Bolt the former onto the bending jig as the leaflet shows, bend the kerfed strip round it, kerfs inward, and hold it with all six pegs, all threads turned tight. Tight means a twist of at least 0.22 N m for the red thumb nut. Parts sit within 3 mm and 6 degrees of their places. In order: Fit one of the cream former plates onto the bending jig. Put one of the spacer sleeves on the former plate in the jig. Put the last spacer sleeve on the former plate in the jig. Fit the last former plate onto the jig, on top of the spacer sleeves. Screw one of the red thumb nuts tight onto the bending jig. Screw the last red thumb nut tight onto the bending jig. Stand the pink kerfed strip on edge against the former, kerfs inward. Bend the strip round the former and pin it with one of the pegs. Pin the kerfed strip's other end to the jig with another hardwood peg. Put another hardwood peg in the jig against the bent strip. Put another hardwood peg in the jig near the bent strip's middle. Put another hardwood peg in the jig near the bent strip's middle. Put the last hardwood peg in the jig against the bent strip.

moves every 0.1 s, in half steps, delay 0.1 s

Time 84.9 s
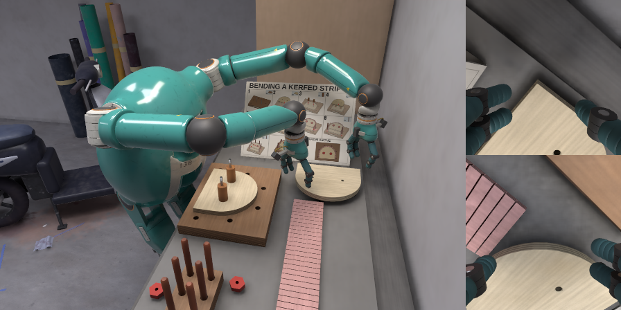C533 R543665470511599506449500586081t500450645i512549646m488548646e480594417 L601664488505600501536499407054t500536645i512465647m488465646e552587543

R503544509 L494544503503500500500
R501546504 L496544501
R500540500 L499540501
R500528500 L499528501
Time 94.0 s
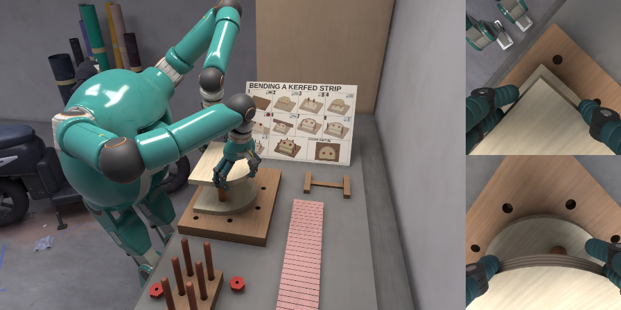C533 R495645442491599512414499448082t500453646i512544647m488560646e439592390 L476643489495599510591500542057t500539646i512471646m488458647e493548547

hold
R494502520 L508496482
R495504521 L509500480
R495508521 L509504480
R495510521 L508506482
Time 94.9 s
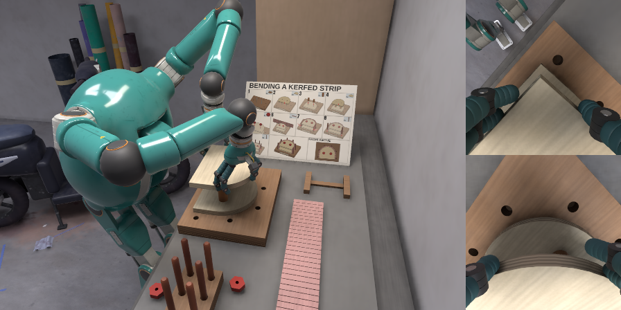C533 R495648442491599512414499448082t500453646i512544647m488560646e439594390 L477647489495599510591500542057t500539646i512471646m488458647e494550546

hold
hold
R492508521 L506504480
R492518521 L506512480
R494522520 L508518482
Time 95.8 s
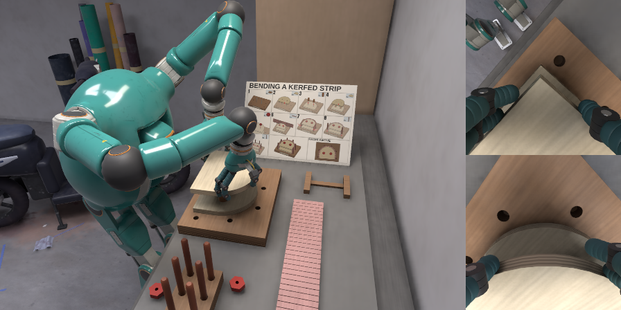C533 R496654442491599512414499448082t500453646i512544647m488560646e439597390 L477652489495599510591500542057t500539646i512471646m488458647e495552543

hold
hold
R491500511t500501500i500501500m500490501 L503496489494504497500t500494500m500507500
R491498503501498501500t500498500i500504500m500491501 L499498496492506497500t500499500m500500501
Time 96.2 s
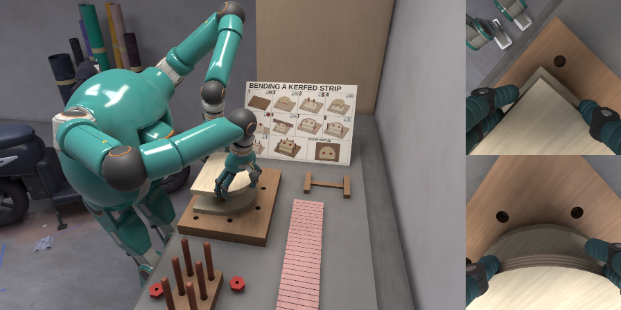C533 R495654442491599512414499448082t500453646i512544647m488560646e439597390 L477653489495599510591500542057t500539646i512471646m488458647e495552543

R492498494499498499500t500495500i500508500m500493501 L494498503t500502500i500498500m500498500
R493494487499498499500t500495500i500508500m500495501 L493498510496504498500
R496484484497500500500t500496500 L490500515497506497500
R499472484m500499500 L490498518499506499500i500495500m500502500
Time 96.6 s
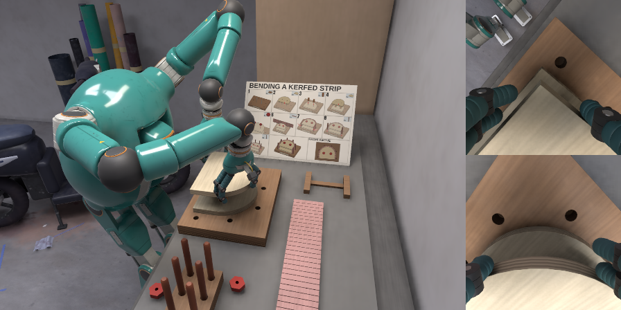C533 R494653439492599512415499448088t500447646i512551647m488553647e438597389 L475653490497600506592500539061t500541646i512470646m488456647e495551545

R500460489t500499500 L492486515497504500500t500499500i500492501m500504500
R502458493 L495472513i500492501m500505500
R500472497 L497462508
L497462506
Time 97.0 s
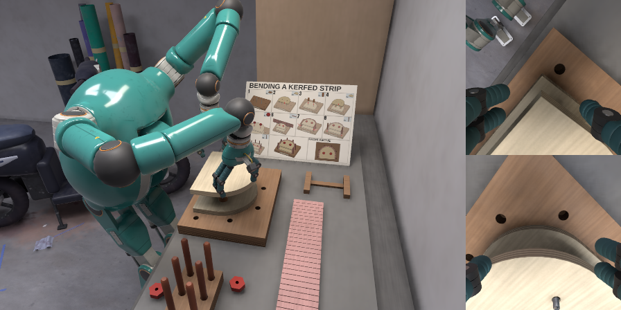C533 R494645437492599511415498448089t500446646i512552647m488553647e437593388 L474649493498600504593501537062t500540646i512463647m488460647e494549550

L498476504
hold
hold
L500500500
R500500497500498500500t500505500i500497500m500496500 L501498504
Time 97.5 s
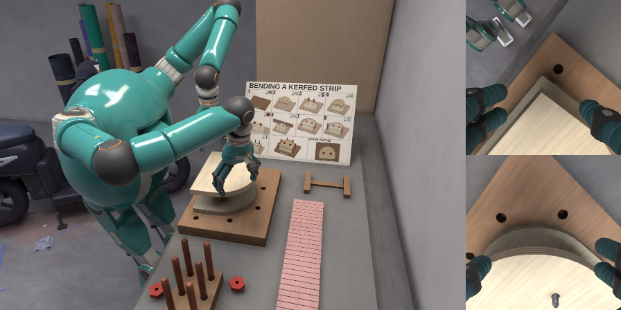C533 R494645437492599511415498448089t500446646i512552647m488553647e437593389 L474644494498600504593501537062t500540646i512461647m488461647e493547553

R502506484500488497500t500513500i500489500m500488500 L508494520
R499514467499474496500m500488500 L517490542499500499500
R497522450499460496500i500489500m500488500 L526484566e507516592
R497526439499450496500t500504500i500489500m500488500 L533478584499500499500e505528619
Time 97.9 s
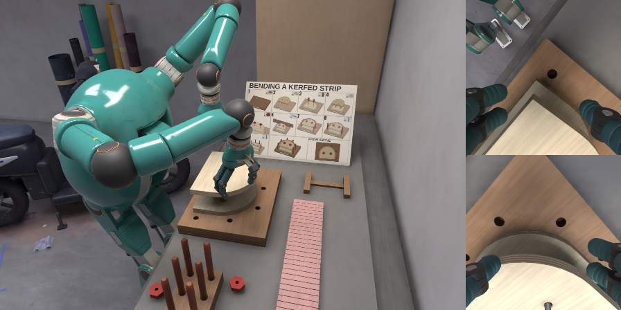C533 R494646434492599510420499440071t500456646i512544647m488544647e436594387 L476643499498600504593500537062t500540646i512461647m488461647e493547560

R496530432499442496500t500503500i500495500m500495500 L538476596499500499500e492536634
R496532426497438494500t500504500i500495500m500495500 L538476599499500499500e483550640
R495534425497436494500t500504500i500496500 L538476602e474562635
R496530424499436493500t500505500 L540474600499500499500e458566625
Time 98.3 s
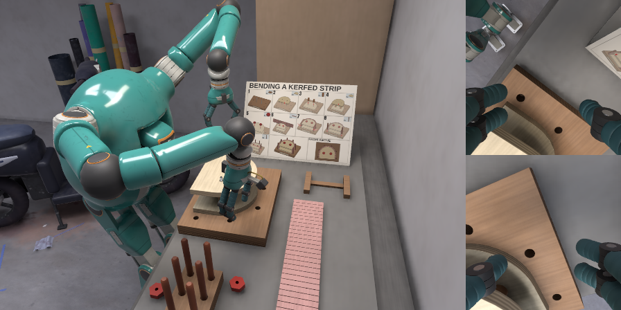C533 R494653419492599506452501412057t500460646i512536647m488535647e430597383 L483638519499600502593500537062t500540646i512461647m488461647e491556589

R494532423497438494500t500505500 L537476592e456568608
R495534425497438494500t500504499i500496499m500496499 L532480580e459564585
R496532424497436491500t500502500i500499500m500499500 L525484562501500499500
R495534425499436493500 L519488543
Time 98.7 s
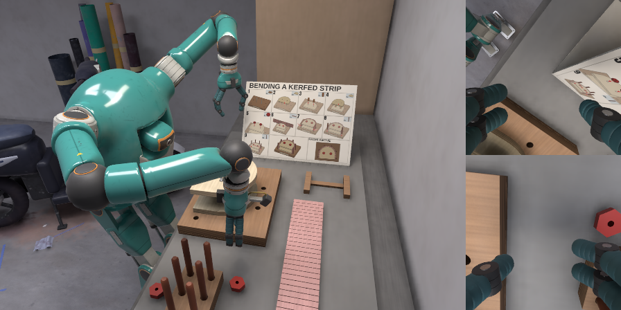C533 R493660402494600502498502400048t500466646i512532647m488532647e424600379 L491633539500600500593500537062t500540646i512461647m488461647e482571613

R496528429497442494500i500501500 L509492521
R497526439497450494500m500501500
R497520456499462496500
R498512469499474499500
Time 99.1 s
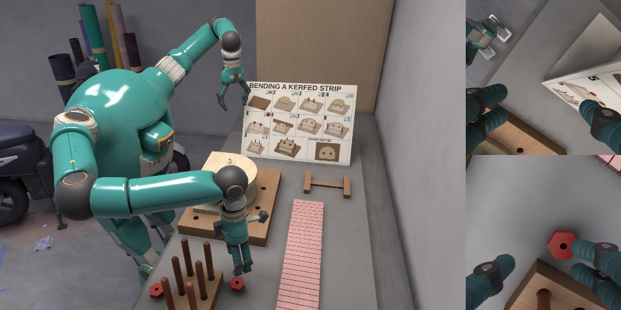C533 R492667387498600500540501409048t500467646i512532647m488532647e419604376 L494631545500600500593500537062t500540646i512461647m488461647e478575618

R499506484499486499500
hold
R500500500
hold
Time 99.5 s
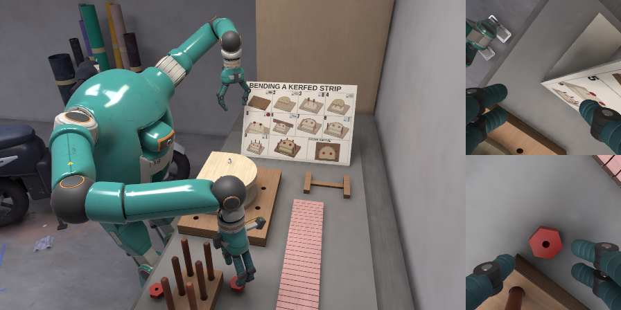C533 R492669383499600500552500414048t500467646i512532647m488532647e418604375 L494631545500600501593500537062t500540646i512461647m488461647e478575618

R500500500500502500500
R500500500500512500500
R500500500500526500500
R500502500500538500500e504492502
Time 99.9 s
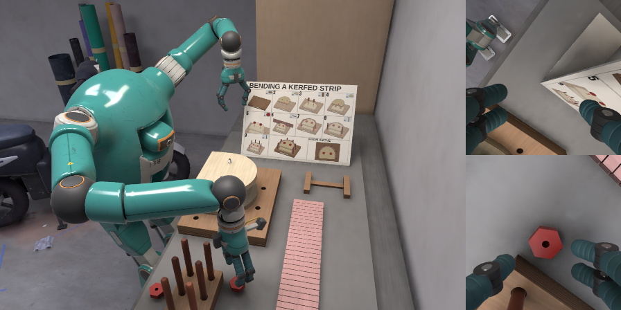C533 R492669383499600500546500411048t500467646i512532647m488532647e418604375 L494631545500600501593500537062t500540646i512461647m488461647e479575618

R503502500500546500500
R503502500500554500500
R500504500501558501500
R501504499500560500500
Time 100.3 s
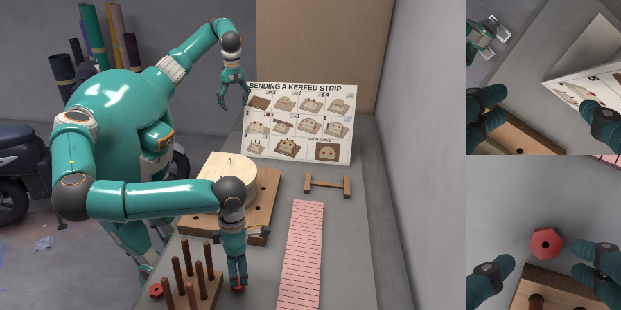C533 R493669383499600500510500401048t500467646i512532647m488532647e418604376 L494631545500600501593500537062t500540646i512461647m488461647e478575618

R503510500500556500500
R501532501500536500500
R500550500500514500500
R499548499500504500500
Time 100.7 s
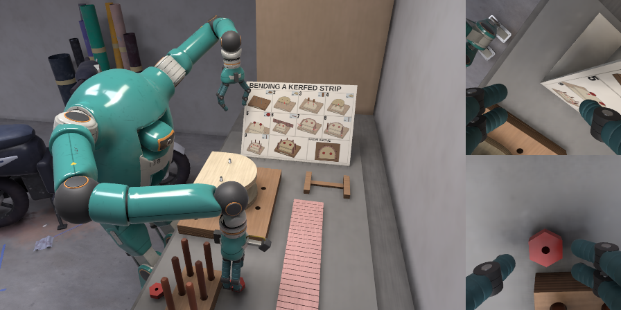C533 R493674383498600500477499403048t500467646i512532647m488532647e419605376 L494631545500600501593500537062t500540646i512461647m488461647e478575618

R500534500
R500518500
L501500501
hold
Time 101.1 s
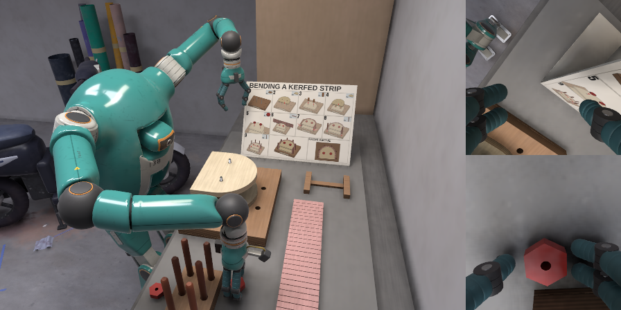C533 R493680383499600500476499403048t500467646i512532647m488532647e419609376 L494631545500600501593500537062t500540646i512461647m488461647e478575618

L500500500
Rt500505500i500496500m500496500
Rt500512500i500488500m500488500
Rt500512500i500488500m500488500
Rt500504499i500497499m500497499
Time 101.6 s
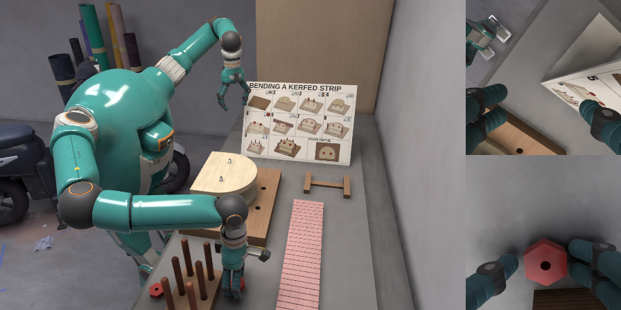C533 R493680383499600500476499403039t500472646i512528647m488528647e419609376 L494631545500600501593500537062t500540646i512461647m488461647e478575618

Rt500510496i500493497m500494497
Rt500517493i500487495m500489496
Rt500520492i500484495m500485496
Rt500520492i500483495m500485496
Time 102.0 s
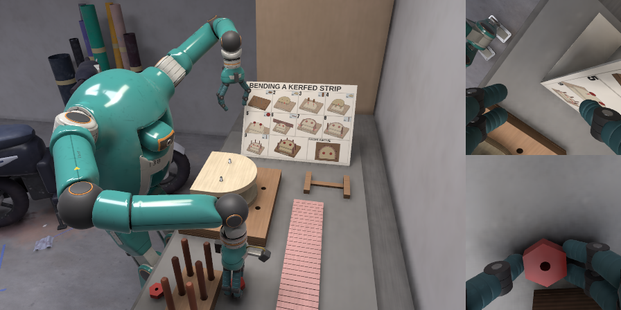C533 R493680383499600500476499403030t500476645i512524646m488524646e419609376 L494631545500600501593500537062t500540646i512461647m488461647e478575618

Rt500521492i500482494m500484495
hold
hold
R500480500
R500456500500498500500
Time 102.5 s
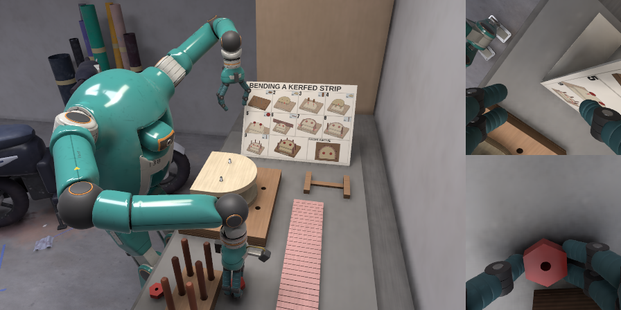C533 R493680383499600500476499403029t500477645i512524646m488523646e419609376 L494631545500600501593500537062t500540646i512461647m488461647e478575618

R501430499500490500500
R500412500500480500500
R501398504500474500500
R500392508500470503500
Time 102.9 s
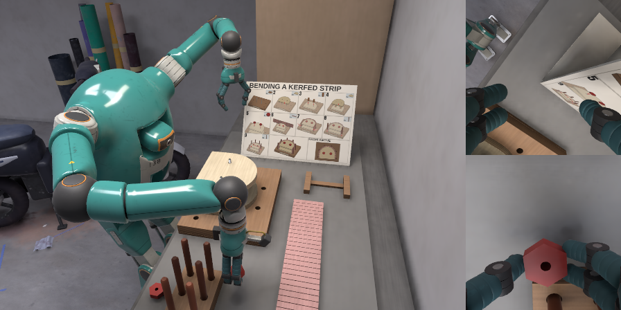C533 R493666383499600500484499401029t500477645i512524646m488523646e418603376 L494631545500600501593500537062t500540646i512461647m488461647e478575618

R499400525500462503500
R499414548500452500500
R496440575500442500500
R496464595500436500500e519480512
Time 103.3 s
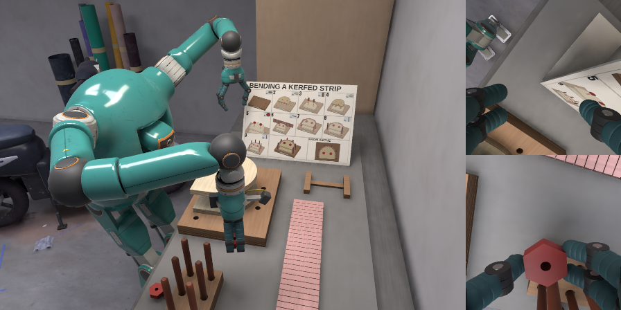C533 R493645388499600499513499401029t500477645i512524646m488523646e419594377 L494631545500600501593500537062t500540646i512461647m488461647e478575618

R497486607501434501500e524488513
R497496610501434501500
R495500612501434501500
R496500609500432500500
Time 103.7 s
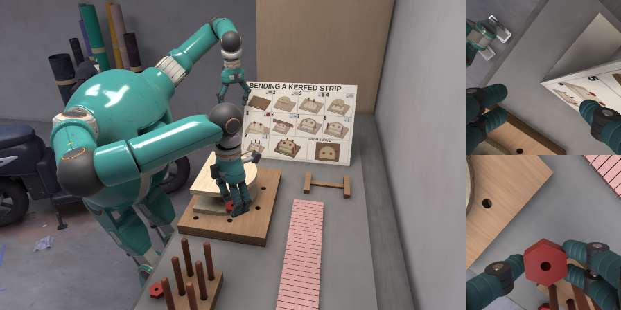C533 R492640411499600499559500419029t500477645i512524646m488523646e424592380 L494631545500600501593500537062t500540646i512461647m488461647e479575618

R494502605500432500500
R496500600501434501500
R496500598501434501500
R496500595501432501500e546498539
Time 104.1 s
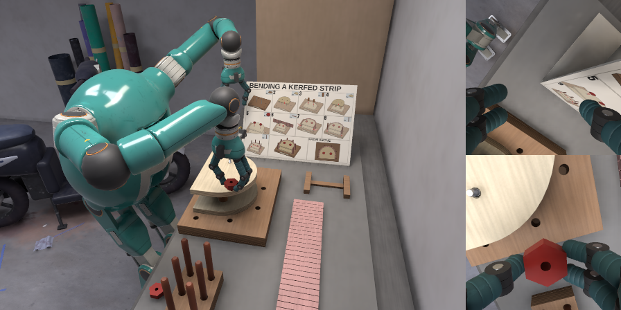C533 R490640434499600498591500459029t500477645i512524646m488523646e434592386 L494631545500600501593500537062t500540646i512461647m488461647e479575618

R497500593503432500500
R496500592503432500500
R496502589500432500500
R498500588500434500500
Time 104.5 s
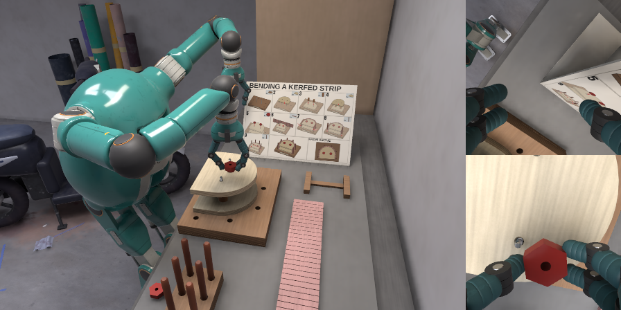C533 R489640455499600499599501511029t500477645i512524646m488523646e444593396 L494631545500600501593500537062t500540646i512461647m488461647e478575618

R496500581500438500500
R497504569501446499500
R497514549503464500500
R499524528501480501500
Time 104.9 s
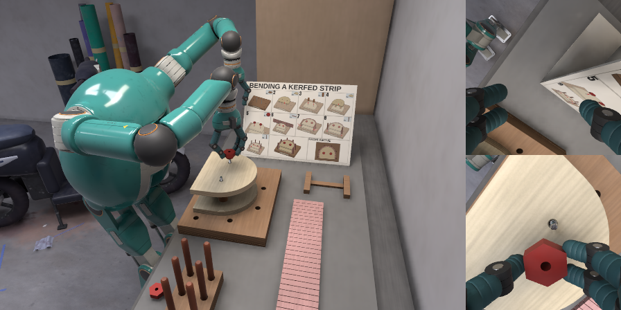C533 R488640472500600499584501555029t500477645i512524646m488523646e453594407 L494631545500600501593500537062t500540646i512461647m488461647e478575618

R500518511
R499506501501498499500
hold
R501500499500500500500
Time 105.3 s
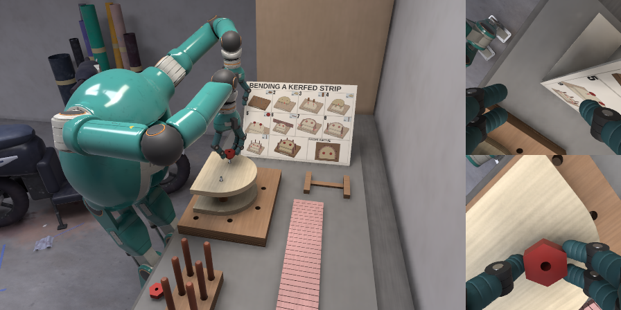C533 R488643476499600499578501562029t500477645i512524646m488523646e455596409 L494631545500600501593500537062t500540646i512461647m488461647e478575618

hold
R500500500
hold
R499506501
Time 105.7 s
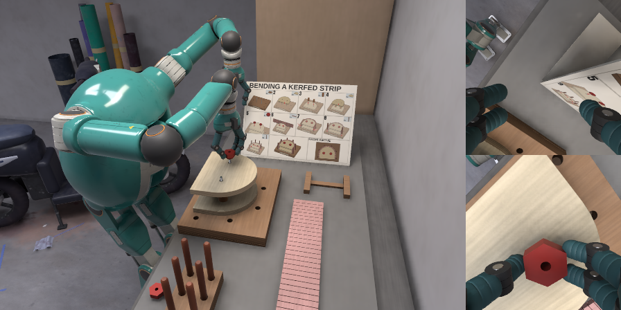C533 R488643476499600499578501562029t500477645i512524646m488523646e455596409 L494631545500600501593500537062t500540646i512461647m488461647e478575618

R500510503
hold
R500502500
hold
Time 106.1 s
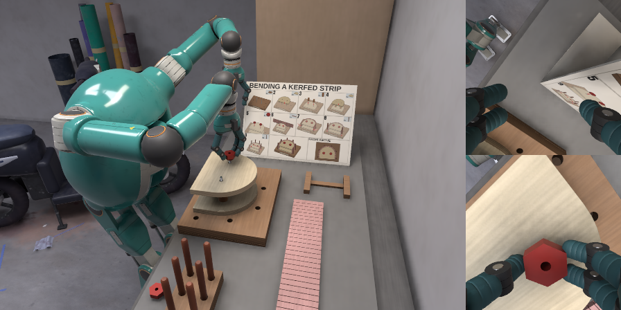C533 R488645476499600499578501562029t500477645i512524646m488523646e455596410 L494631545500600501593500537062t500540646i512461647m488461647e478575618

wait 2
R500502500500502500500
R500504500500504500500
R500504500500508500500
R500504500500514500500
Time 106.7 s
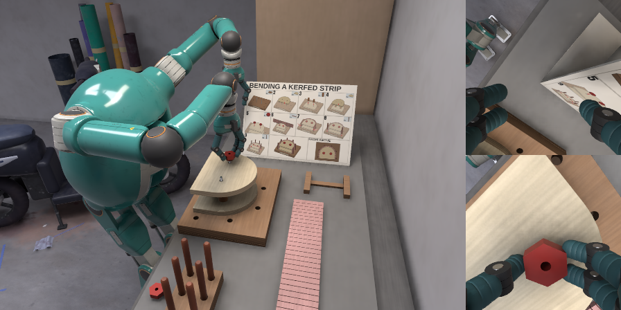C533 R488645476499600499580501560029t500477645i512524646m488523646e455597409 L494631545500600501593500537062t500540646i512461647m488461647e478575618

R500504500500520500500
R500504500500526500500
R500504500500538500500
R500504500500552500500
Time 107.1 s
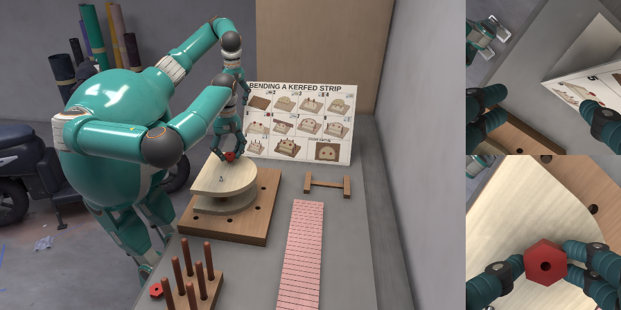C533 R488646476499600499589501545029t500477645i512524646m488523646e455597409 L494631545500600501593500537062t500540646i512461647m488461647e478575618

R500504500499568501500
R499504501499580501500
R501504501500586500500
R500504500499586499500
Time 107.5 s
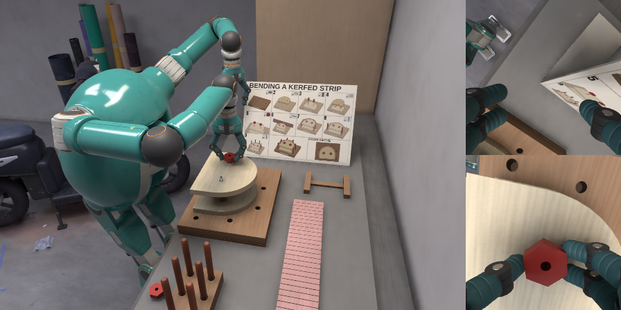C533 R488647476499600499600501493029t500477645i512524646m488523646e455597410 L494631545500600501593500537062t500540646i512461647m488461647e478575618

R500504500499586499500
R500506500500588500500
R501506499501588501500
R501506499501586501500
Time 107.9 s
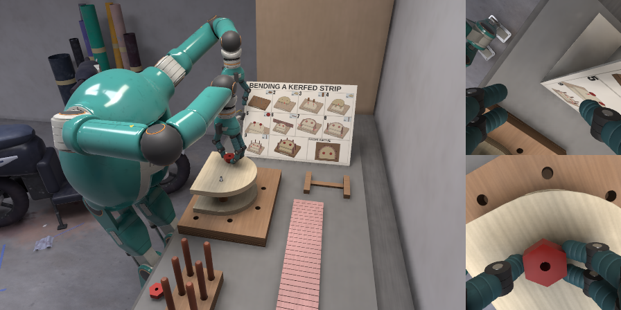C533 R488647477500600499575500433029t500477645i512524646m488522646e455595410 L494631545500600501593500537062t500540646i512461647m488461647e478575618

R503504500499586501500
R503504500499588501500
R501504499500588500500
R501504499500588500500
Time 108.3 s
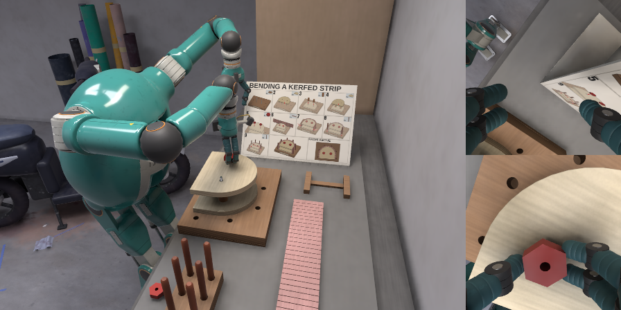C533 R488647477499600499518499402029t500477645i512524646m488522646e455594410 L494631545500600501593500537062t500540646i512461647m488461647e478575618

R501504499500588500500
R501504499500586500500
R501504499500586500500
R503504497500588500500
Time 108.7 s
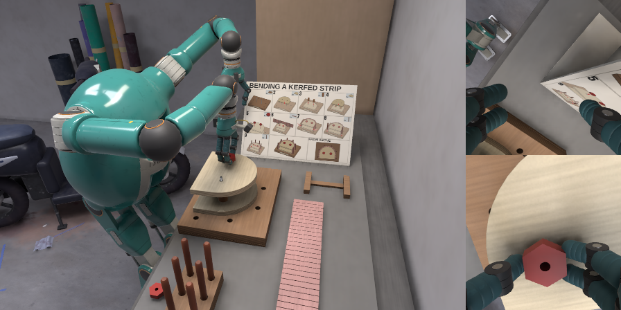C533 R488648477500600499454499411029t500477645i512524646m488522646e455593410 L494631545500600501593500537062t500540646i512461647m488461647e478575618

R503504497500588500500
R503504497500588500500
R503502497500588500500
R503504497500586500500
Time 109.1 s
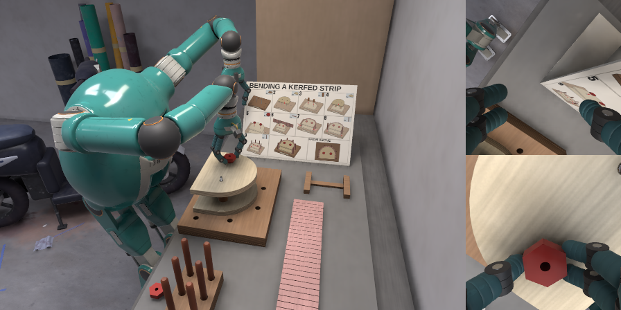C533 R489648477500600499409499458029t500477645i512524646m488522646e454591410 L494631545500600501593500537062t500540646i512461647m488461647e478575618

R503504497500586500500
R502504496500588500500
R500504497500588500500
R500504497500588500500
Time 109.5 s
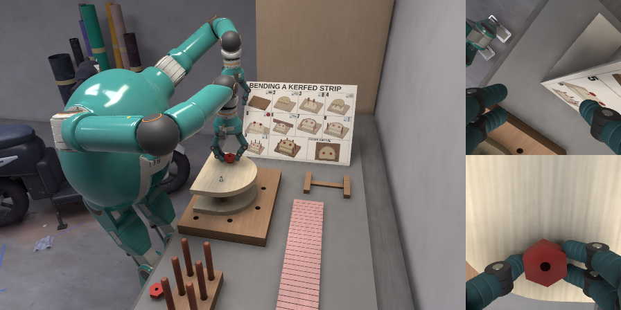C533 R489648476500600499403500523029t500477645i512524646m488522646e454589410 L494631545500600501593500537062t500540646i512461647m488461647e478575618

R500504497500588500500
R500504497500586500500
R500504497500586500500
R500504497500588500500
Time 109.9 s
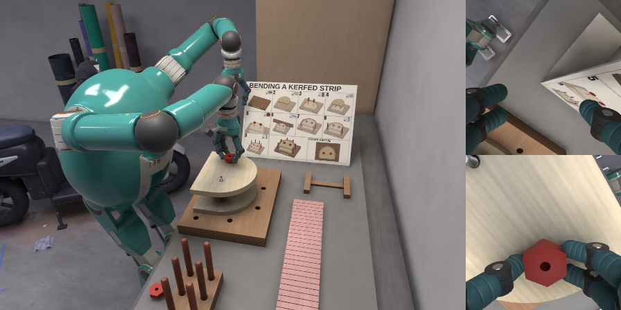C533 R488648476500600499437501578029t500477645i512524646m488522646e454587410 L494631545500600501593500537062t500540646i512461647m488461647e478575618

R500504497501588501500
R500504497501588501500
R499504499499588501500
R495502521507582504500
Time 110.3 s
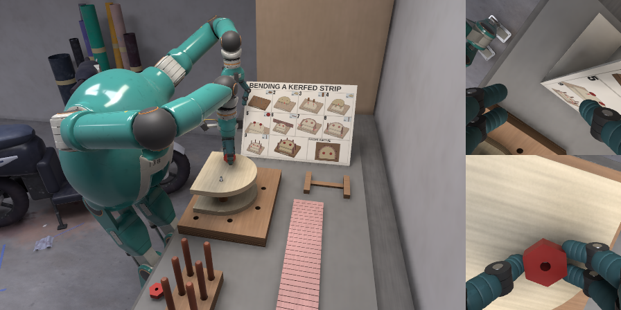C533 R488648476499600499499501600029t500477645i512524646m488522646e453585410 L494631545500600501593500537062t500540646i512461647m488461647e478575618

R498500516506564500500
R501500499499534499500i500485495m500488496
R500500494m500488496
R502500496499504499500
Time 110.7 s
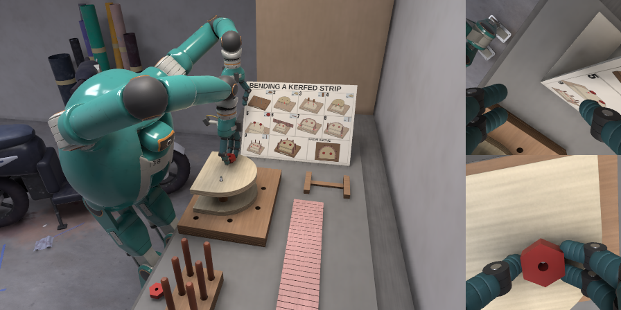C533 R488648476499600499536501593029t500475645i512522646m488521645e450569415 L494631545500600501593500537062t500540646i512461647m488461647e479575618

Ri500484495m500485495
hold
hold
R500500500
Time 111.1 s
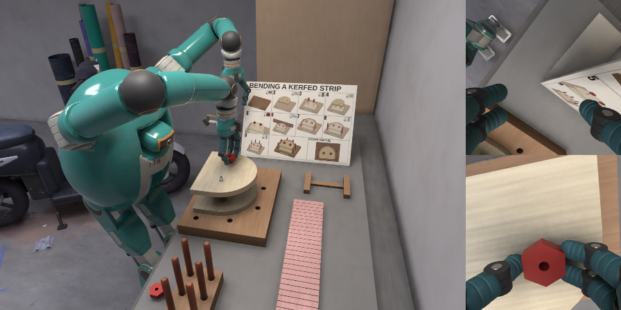C533 R488648476499600499537501593029t500476645i512523646m488521646e449566416 L494631545500600501593500537062t500540646i512461647m488461647e478575618

hold
hold
hold
R501500499500498500500t500513496i500489497m500491497
R501502499500496500500t500502500i500498500m500498500
